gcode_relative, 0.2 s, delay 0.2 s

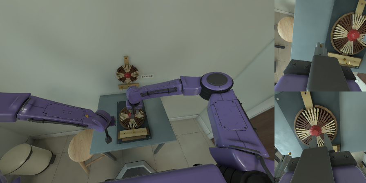R 464 -34 893, 9 0 -100, -4 -100 -1, 26. L 401 130 891, 36 2 -93, 3 -100 -1, 3. Base. Camera 129 -10 1461, 67 -9 -73, -13 -99 0

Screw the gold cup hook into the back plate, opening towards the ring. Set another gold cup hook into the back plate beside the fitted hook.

T1 G91 G1 X49.7 Y-9.4 Z-1.9 A-0.1 B-2.3 C0.6 S25.7
T2 G91 G1 X-15.1 Y-23.0 Z-8.2 A0.0 B0.0 C0.0 S0.0
